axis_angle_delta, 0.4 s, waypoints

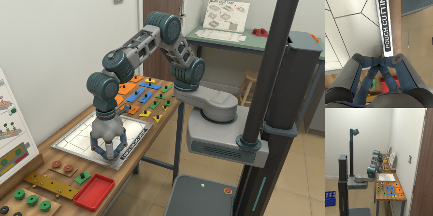R 395 351 43, -1 0 -100, -48 88 0, 6, tips 0 -12 156, 13 0 157, 0 13 157, -13 0 157. Base. Camera 66 929 634, 22 -82 -53, -96 -27 3

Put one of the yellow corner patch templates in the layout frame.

position: 0.0 -0.1 -0.3; rotation: 0.75 -0.31 -0.59 0.4; gripper: 0.0; thumb: 0.0 1.2 -0.7; index: -2.1 0.0 -1.3; middle: 0.0 -2.1 -1.4; ring: 2.1 0.0 -1.4
